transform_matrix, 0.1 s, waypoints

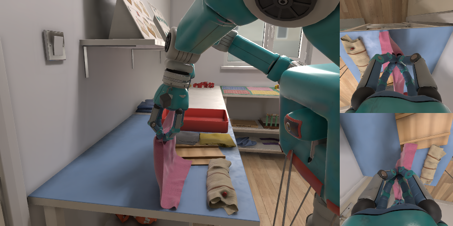R 483 -97 229, 22 0 -98, -66 74 -15, 0, tips 0 -4 123, 8 0 126, 0 8 127, -6 0 125. L 489 115 179, 21 -1 -98, 73 67 15, 4, tips 0 7 119, 8 0 120, 0 -9 120, -8 0 120. Base. Camera 405 646 371, 12 -96 -24, -99 -13 0
right matrix: -0.722 -0.658 0.215 0.483 -0.674 0.739 -0.002 -0.097 -0.157 -0.147 -0.977 0.229; gripper: 0.000; thumb: 0.000 -0.004 0.123; index: 0.008 0.000 0.126; middle: 0.000 0.008 0.127; ring: -0.006 0.000 0.125
left matrix: -0.653 0.728 0.209 0.489 0.743 0.669 -0.007 0.115 -0.145 0.150 -0.978 0.179; gripper: 0.004; thumb: 0.000 0.007 0.119; index: 0.008 0.000 0.120; middle: 0.000 -0.009 0.120; ring: -0.008 0.000 0.120
base: 0.000 0.000 0.000

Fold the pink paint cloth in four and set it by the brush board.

right matrix: -0.705 -0.641 0.303 0.508 -0.674 0.738 -0.006 -0.098 -0.220 -0.208 -0.953 0.208; thumb: 0.000 0.020 0.106; index: -0.029 0.000 0.094; middle: 0.000 -0.031 0.095; ring: 0.028 0.000 0.095
left matrix: -0.637 0.712 0.296 0.515 0.743 0.669 -0.011 0.114 -0.206 0.213 -0.955 0.158; gripper: 0.000; thumb: 0.000 -0.004 0.111; index: -0.015 0.000 0.103; middle: 0.000 0.015 0.103; ring: 0.013 0.000 0.104
